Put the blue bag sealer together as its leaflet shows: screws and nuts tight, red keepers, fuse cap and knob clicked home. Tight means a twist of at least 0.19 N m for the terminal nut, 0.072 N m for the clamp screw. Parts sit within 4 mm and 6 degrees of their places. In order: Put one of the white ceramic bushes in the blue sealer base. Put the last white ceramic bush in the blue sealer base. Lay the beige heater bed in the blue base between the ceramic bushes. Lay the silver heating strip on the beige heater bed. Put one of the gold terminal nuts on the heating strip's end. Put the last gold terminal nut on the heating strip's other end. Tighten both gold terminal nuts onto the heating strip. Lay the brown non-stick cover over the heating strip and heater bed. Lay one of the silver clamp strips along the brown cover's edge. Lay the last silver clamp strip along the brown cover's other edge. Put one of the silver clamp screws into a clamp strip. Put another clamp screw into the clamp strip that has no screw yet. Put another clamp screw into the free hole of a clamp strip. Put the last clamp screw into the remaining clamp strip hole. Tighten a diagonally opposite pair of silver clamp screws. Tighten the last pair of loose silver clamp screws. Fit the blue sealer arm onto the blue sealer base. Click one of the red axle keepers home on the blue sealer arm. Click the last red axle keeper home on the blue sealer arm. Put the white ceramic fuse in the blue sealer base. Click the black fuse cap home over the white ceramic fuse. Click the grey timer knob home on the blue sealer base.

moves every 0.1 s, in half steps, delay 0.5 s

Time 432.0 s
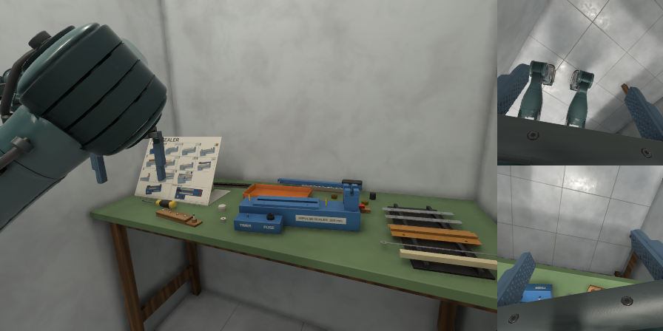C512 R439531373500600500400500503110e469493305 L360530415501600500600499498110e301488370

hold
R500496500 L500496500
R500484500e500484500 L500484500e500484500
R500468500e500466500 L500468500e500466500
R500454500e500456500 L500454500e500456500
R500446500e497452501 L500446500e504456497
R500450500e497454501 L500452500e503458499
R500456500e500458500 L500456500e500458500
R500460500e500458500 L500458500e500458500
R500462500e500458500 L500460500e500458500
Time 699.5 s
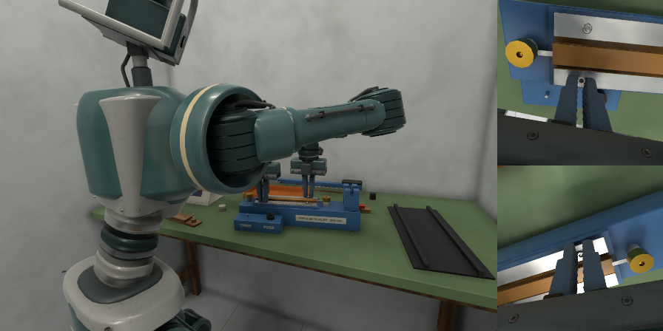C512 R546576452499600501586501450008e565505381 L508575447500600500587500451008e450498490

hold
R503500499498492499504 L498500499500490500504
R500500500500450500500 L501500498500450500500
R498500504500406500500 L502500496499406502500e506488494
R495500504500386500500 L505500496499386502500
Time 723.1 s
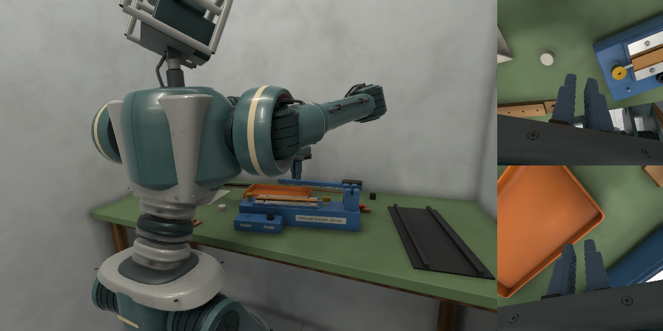C512 R542570486500600500560501420012e576500421 L487551474500600500561499421011e418488503

hold
R521494521504520502530 L480488523500496500500
R542490544509542505500 L457480549500490500500
R560500565512560507500 L437484573500484500500
R572514576515574506500 L425494586500480500500
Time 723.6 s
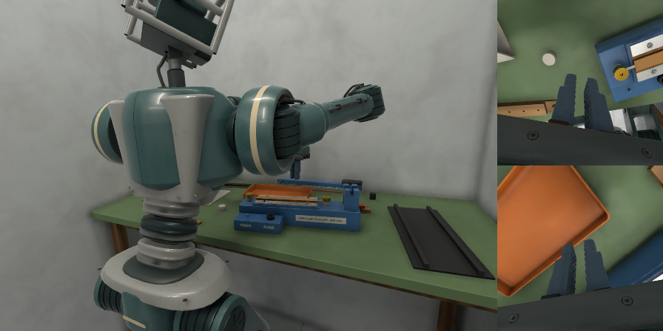C512 R541570488500600501562501421012e577500423 L487551475500600500562500422011e417488503

R582522584519580503500 L420500595500480500500e401516489
R585522586521580500500 L417502596500480500500e409512482
R580522578517576498500 L423500590500480500500
R572522569515566497500 L431502580501482503500
R552526551512548495500 L446514561501488503500
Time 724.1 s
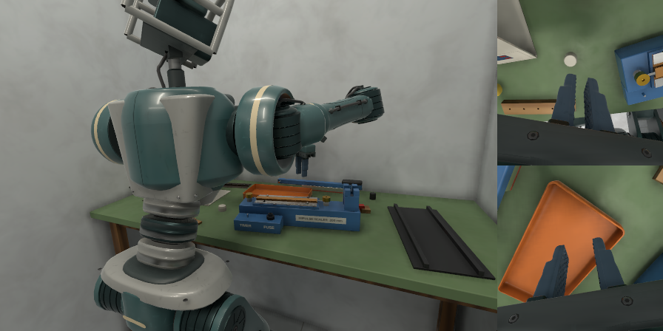C512 R551570499498600508531508405034e576501424 L476548487501600500569499428011e406489504

R533528532509532496500 L466522541502492501500
R516518516 L485516519
R504508505501504498500
R500500500 L500500500
hold
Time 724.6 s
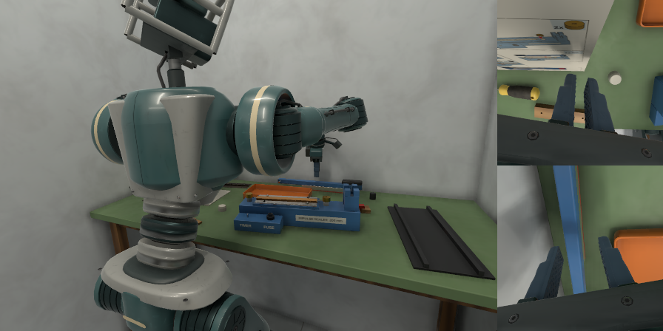C512 R570575518507598521470522407042e570508432 L457548509501600499580499440011e383493500

hold
hold
R501506503
R503512504
R501518503
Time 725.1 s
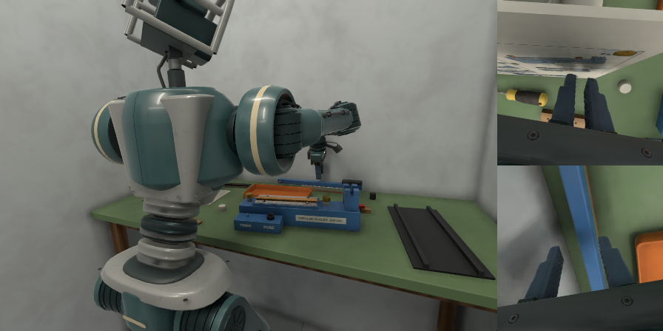C512 R575579522512597523457526413042e567511436 L453551514500600500582500443011e379496499

R499520502
R499524502
R500524500
R500522500
R500520500
R500522500
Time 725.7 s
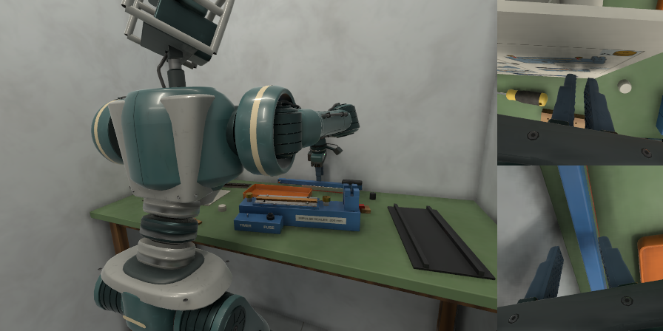C512 R575582522512597523457526413042e566512436 L453551514500600500582500443011e379496499

R500520500
R500514500
R502508501
R500504500
R500502500
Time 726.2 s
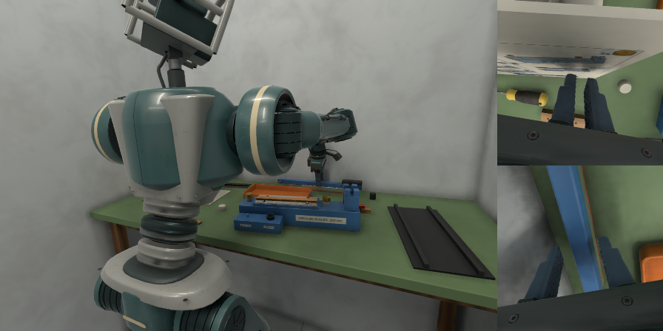C512 R575588522512597523457526413042e565515437 L453551514500600500582500443011e379496499

hold
hold
hold
R500500500502500501460
R500500500502500501460
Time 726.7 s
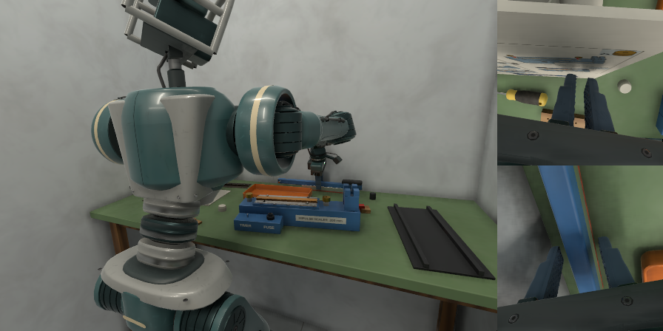C512 R575591522512597523457526413042e564517437 L453551514500600500582500443011e379496499

R500500500500500500461
hold
hold
hold
hold
hold
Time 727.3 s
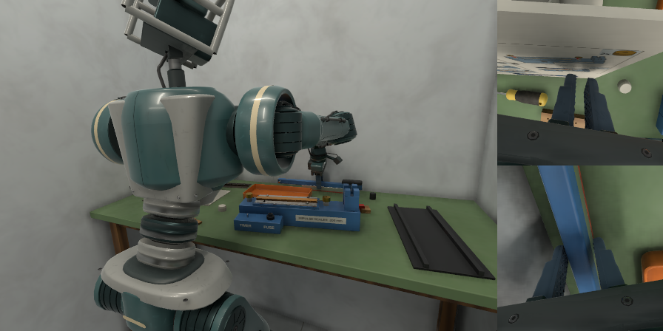C512 R575591522511597524457526413026e565517437 L453551514500600500582500443011e379496499

R500492500
R498482499
R485458490
R466438474
R444428453
R424432435e539438455
R415448419e534440450
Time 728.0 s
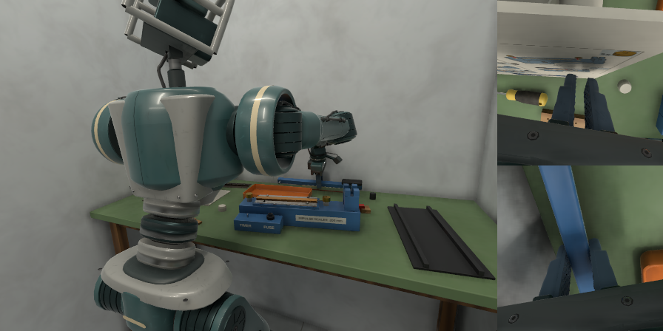C512 R575590522511597523457526413022e565517437 L453551514500600500582500443011e379496499

R414464412497492501500
R425472413495460502500
R436472421492424502500
R450472434492404502500
R458474443491396500500
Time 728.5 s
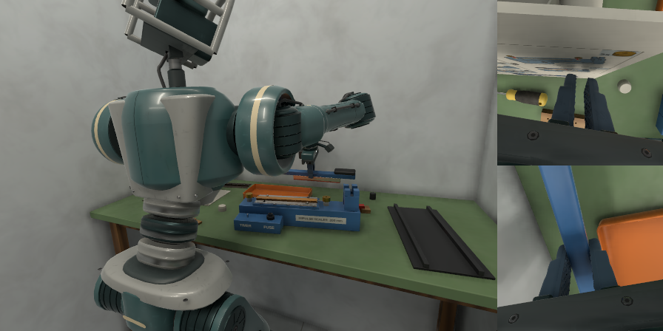C512 R561574511512596524457527414022e573505429 L453551514500600500582500443011e379496499

R464474446492390498500e513494473
R469478444490390497500e509494480
R475482443493392496500e507498483
R477486442494392494500e504498489
R479484443498392492500
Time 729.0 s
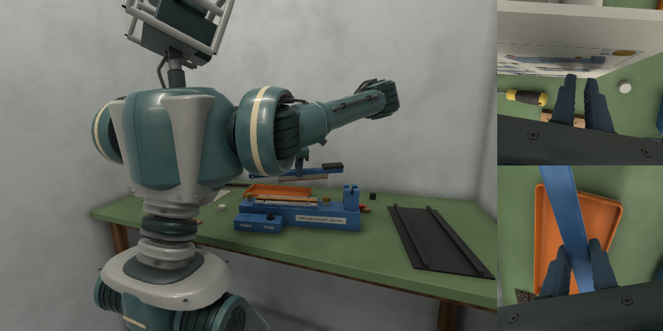C512 R544567490497598522511522403022e581498415 L453551514500600500582500443011e379496499

R480486441498392492500
R483486440499392490500
R487486440500394491500
R490486440504394493500e508494477
R492488441504394493500e506490476
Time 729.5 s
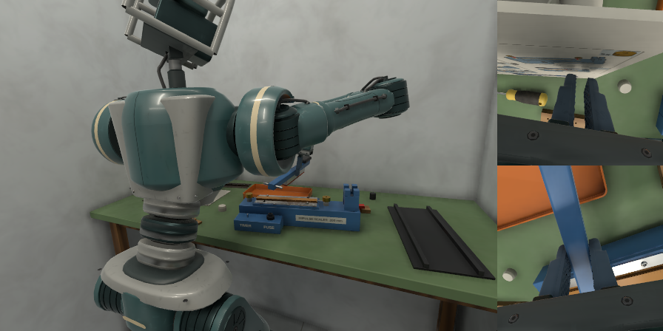C512 R537562475487599506590514459022e584498410 L453551514500600500582500443011e379496499

R492494443506398494500e508498473
R494504449505408496500e512508470
R496516461504428497500e507508479
R498522474503452499500
R498516487502476501500
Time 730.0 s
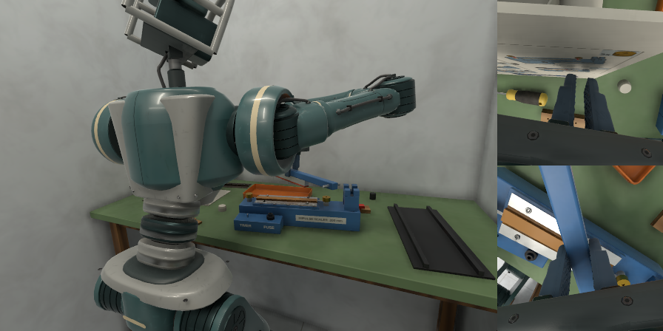C512 R533558459495600498583506556022e585497405 L453551514500600500582500443011e379496499

R498504495500494500500
hold
R500498500
hold
hold
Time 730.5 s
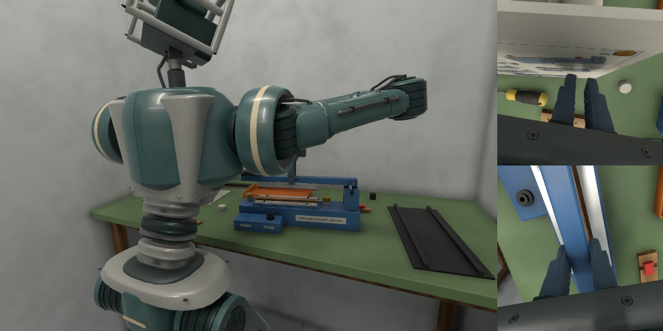C512 R531562448499600500529500596022e588498399 L453551514500600500582500443011e379496499

R498504504501498498500
R497512505499498497500
R497512505
R499508502
R500508500
R498514499
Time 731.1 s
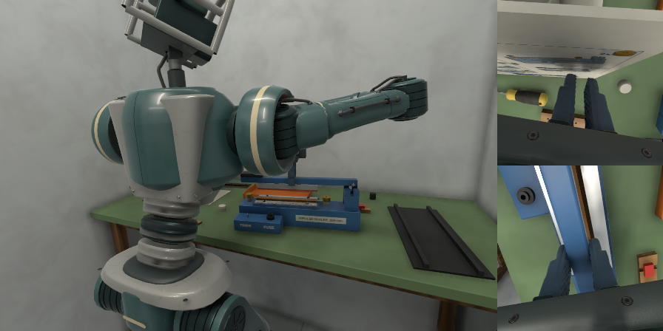C512 R531562448500600500529500596022e588499399 L453551514500600500582500443011e379496499

R498516499
R500516500
R500516500
R500516500
hold
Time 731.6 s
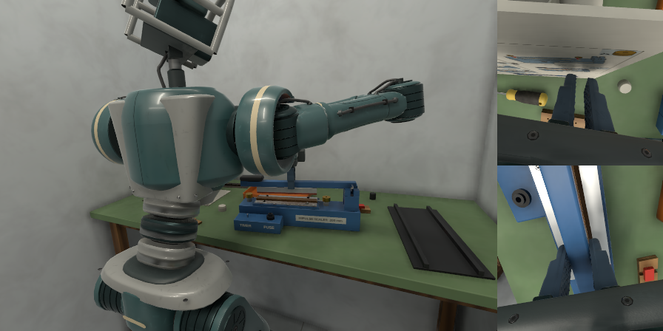C512 R531565449501600499528500596022e587500401 L453551514500600500582500443011e379496499

hold
L500500500
hold
hold
R500506500498500499512
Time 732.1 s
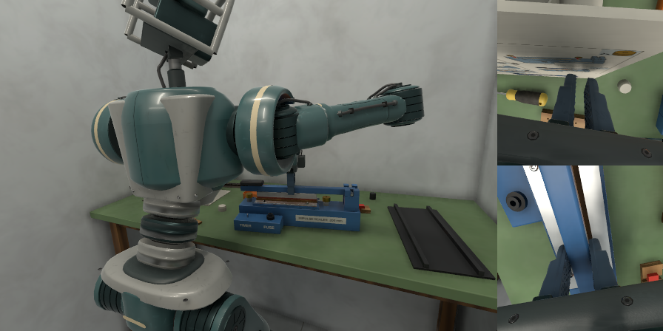C512 R531570449500600500528500596022e588502401 L453551514500600500582500443011e379496499

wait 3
R501492498
R500480500
R500472500
R500470500
R500470500
